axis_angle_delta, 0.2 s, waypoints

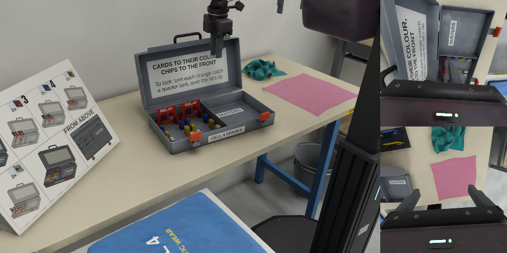R 417 -153 328, 0 0 -100, 0 -100 0, 110. L 380 217 233, 0 0 -100, -100 7 0, 22. Base. Camera -532 871 638, 73 -44 -53, -52 -86 0

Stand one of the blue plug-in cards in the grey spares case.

right position: 0.0 0.0 0.0; rotation: 0.70 -0.71 0.05 0.1
left position: 0.3 -3.0 3.5; rotation: -0.30 0.95 -0.02 0.1; gripper: 2.5
base: 0.0 0.0 0.0
